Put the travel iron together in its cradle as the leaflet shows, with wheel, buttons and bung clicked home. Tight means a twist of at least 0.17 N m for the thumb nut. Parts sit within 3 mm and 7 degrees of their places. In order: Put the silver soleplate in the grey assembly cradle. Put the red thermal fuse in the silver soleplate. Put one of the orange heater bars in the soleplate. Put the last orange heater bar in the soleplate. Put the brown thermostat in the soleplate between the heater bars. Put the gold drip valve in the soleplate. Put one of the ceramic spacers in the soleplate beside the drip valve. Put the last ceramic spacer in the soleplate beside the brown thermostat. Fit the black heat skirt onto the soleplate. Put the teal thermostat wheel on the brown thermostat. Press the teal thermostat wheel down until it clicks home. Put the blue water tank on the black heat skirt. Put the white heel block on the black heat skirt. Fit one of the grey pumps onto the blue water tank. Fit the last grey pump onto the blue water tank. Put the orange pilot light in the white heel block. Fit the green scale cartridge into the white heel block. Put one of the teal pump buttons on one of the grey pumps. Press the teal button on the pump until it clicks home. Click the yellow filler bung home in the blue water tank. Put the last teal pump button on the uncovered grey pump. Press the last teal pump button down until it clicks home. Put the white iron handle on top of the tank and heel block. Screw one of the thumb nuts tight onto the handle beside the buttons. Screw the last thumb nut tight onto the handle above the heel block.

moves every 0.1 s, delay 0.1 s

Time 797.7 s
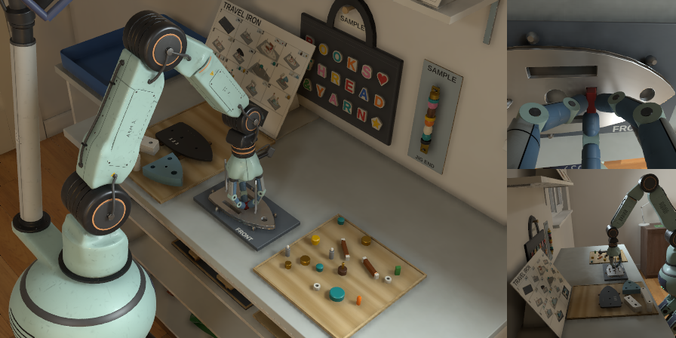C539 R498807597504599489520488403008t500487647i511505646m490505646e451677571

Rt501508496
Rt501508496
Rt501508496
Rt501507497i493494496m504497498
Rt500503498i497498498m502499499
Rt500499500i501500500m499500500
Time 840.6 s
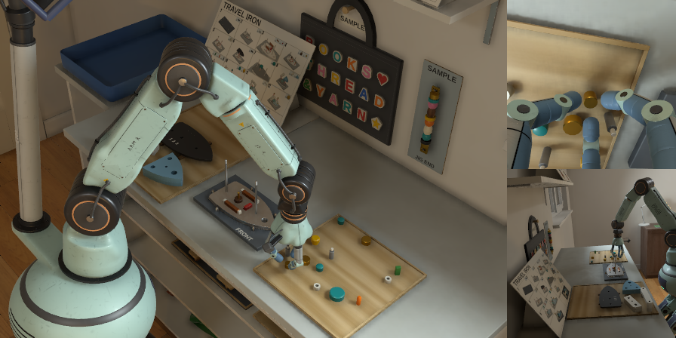C539 R524811548497600508464492593025t500480646i517510646m482510647e469683551

hold
hold
Rt500505500i496498500m505497500
hold
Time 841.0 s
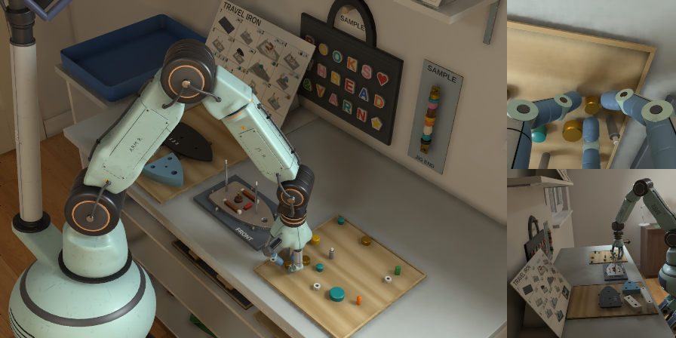C539 R524811548498600507464492593023t500481647i517509646m483510647e469683551

Rt500505500i496498500m505497500
Rt500505500i496498500m505498499
Rt500502500i498499500m502499499
Rt500503498i496498497m505497497
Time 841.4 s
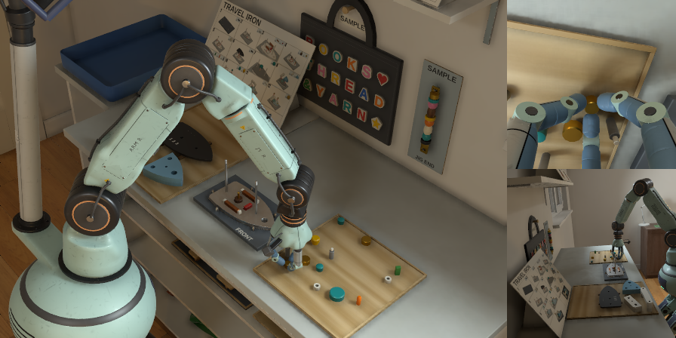C539 R524811548498600507464492593013t500486647i513508647m487507647e469683551

Rt500505497i492495495m509495495
hold
Rm508496496
Ri493497497
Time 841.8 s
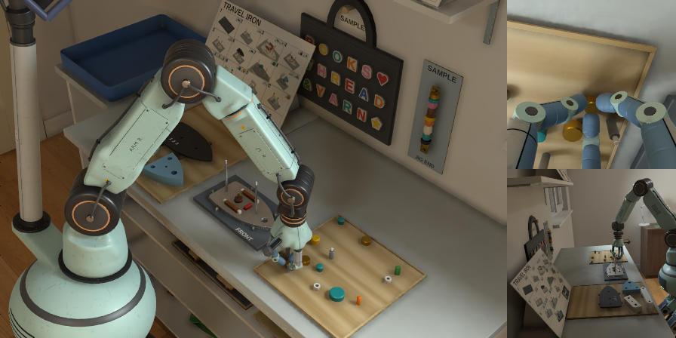C539 R524811548498600507464492593012t500486646i513507646m489506646e469683551

hold
Rm507496497
hold
R500499500
R500492500
